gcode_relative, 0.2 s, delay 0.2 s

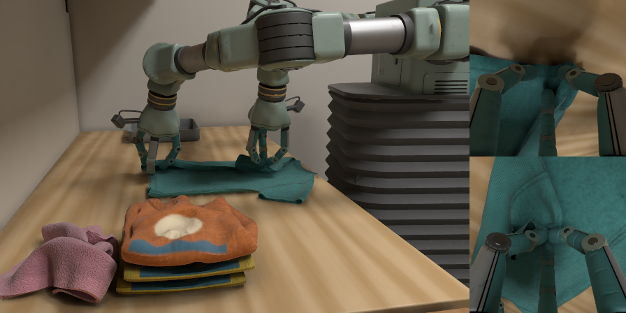R 407 99 39, 7 -22 -97, -14 96 -23, 1, tips 0 -9 143, 7 4 143, -8 4 143. L 660 100 30, 20 -26 -94, 83 -46 31, 29, tips 0 23 147, 20 -11 147, -19 -11 146. Base. Camera 479 1064 289, 0 -97 -24, -100 1 0

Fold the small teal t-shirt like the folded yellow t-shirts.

T1 G91 G1 X0.0 Y0.0 Z0.0 A0.0 B0.0 C0.0 S16.5
T2 G91 G1 X-1.7 Y11.1 Z0.7 A2.7 B0.8 C0.5 S31.3
T2 M100 (index) 1.2 -1.5 0.0
T2 M100 (middle) -1.4 -0.5 -0.5
